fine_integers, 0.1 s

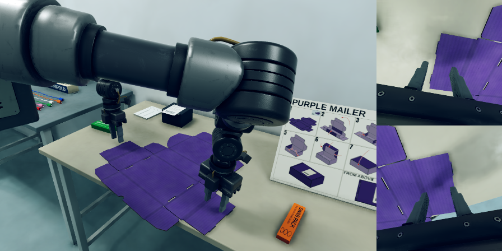R 475 -365 47, 0 9 -100, 5 -100 -9, 44. L 448 155 46, 0 -9 -100, 5 -100 9, 44. Base. Camera 39 -705 567, 61 65 -45, 73 -68 2
47545,-36483,4653,-30555,-760,3,4376,44836,15474,4601,30554,719,12,4396,0,0,0

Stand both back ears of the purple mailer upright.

51401,-34611,5436,-30507,-781,39,4376,48728,13983,5289,30510,718,46,4396,-18,0,0
